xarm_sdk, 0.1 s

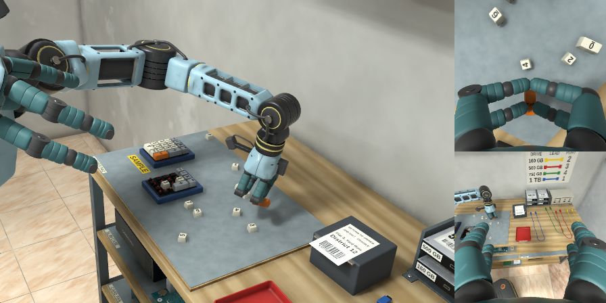R 430 -33 464, 48 74 -48, 84 -55 -1, 112, tips 19 -66 131, 19 66 131, -19 66 131, -19 -66 131. L 391 504 55, -19 -1 -98, -9 100 1, 0, tips 19 7 108, 19 -7 108, -19 -11 109, -19 11 109. Base. Camera 805 -400 705, -41 78 -48, 87 49 5
right.set_servo_cartesian([430.1, -33.0, 464.0, -179.1, -61.6, 56.0])
right.set_gripper_position(850)
right.move_thumb(18.6, -65.8, 131.2)
right.move_index(18.6, 65.7, 131.2)
right.move_middle(-18.6, 65.7, 131.2)
right.move_ring(-18.6, -65.7, 131.2)
left.set_servo_cartesian([391.3, 503.8, 55.2, 179.6, -10.8, -175.0])
left.set_gripper_position(0)
left.move_thumb(18.6, 6.5, 108.4)
left.move_index(18.6, -6.9, 108.1)
left.move_middle(-18.6, -10.6, 108.5)
left.move_ring(-18.6, 11.0, 108.6)
base.move(0.0, 0.0, 0.0)

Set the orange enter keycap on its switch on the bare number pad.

right.set_servo_cartesian([430.3, -33.1, 463.9, -179.1, -61.6, 55.9])
left.set_servo_cartesian([380.1, 503.4, 55.5, 180.1, -11.2, -181.3])
left.move_thumb(18.6, 5.5, 107.2)
left.move_index(18.6, -5.8, 107.3)
left.move_middle(-18.6, -8.2, 107.2)
left.move_ring(-18.6, 8.5, 107.3)
